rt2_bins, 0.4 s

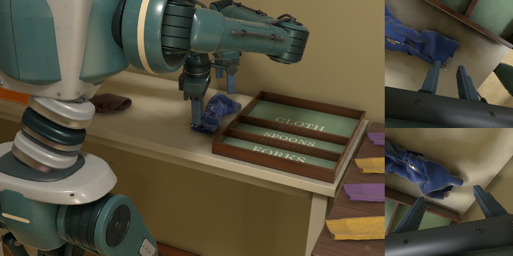R 537 -178 81, 14 -2 -99, 77 63 9, 84. L 361 -167 52, 7 0 -100, -98 -17 -7, 29. Base. Camera -886 -650 719, 82 33 -46, 38 -93 1

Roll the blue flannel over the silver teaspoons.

0 128 128 123 120 129 183 52 130 124 123 130 125 95 188 128 128 128
